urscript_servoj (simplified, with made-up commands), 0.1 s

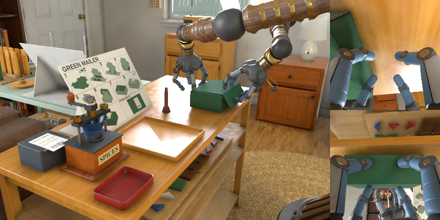R joints 32 71 -119 128 17 -93 64, 575 -37 80, 65 -2 -76, 56 68 47, 88, tips 0 -54 179, 54 -1 179, 0 54 179, -54 -5 179. L joints 15 73 -92 62 88 -69 -98, 800 -47 63, -2 -28 -96, 80 57 -18, 68, tips 0 45 178, 45 0 179, -2 -43 178, -44 0 178. Torso joints 351. Base. Camera 165 1340 537, 46 -81 -37, -87 -50 0
right: servoj([0.5555, 1.2371, -2.0844, 2.2350, 0.3041, -1.6284, 1.1137])
right: rq_move(140)
right: set_thumb([0.000, -0.054, 0.179])
right: set_index([0.054, -0.001, 0.179])
right: set_middle([0.000, 0.054, 0.179])
right: set_ring([-0.054, -0.005, 0.179])
left: servoj([0.2551, 1.2696, -1.6035, 1.0755, 1.5273, -1.2044, -1.7162])
left: rq_move(166)
left: set_thumb([0.000, 0.045, 0.178])
left: set_index([0.045, 0.000, 0.179])
left: set_middle([-0.002, -0.043, 0.178])
left: set_ring([-0.044, 0.000, 0.178])
set_torso([0.351])
set_base([0.000, 0.000, 0.0000])

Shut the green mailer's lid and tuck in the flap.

right: servoj([0.5670, 1.2464, -2.0471, 2.2271, 0.3814, -1.6063, 1.0763])
right: rq_move(138)
right: set_thumb([0.000, -0.055, 0.179])
right: set_index([0.058, -0.003, 0.181])
right: set_ring([-0.052, -0.005, 0.178])
left: servoj([0.2552, 1.2691, -1.6045, 1.0768, 1.5265, -1.2042, -1.7177])
left: rq_move(163)
left: set_middle([0.000, -0.045, 0.179])
set_base([0.000, 0.000, 0.0002])
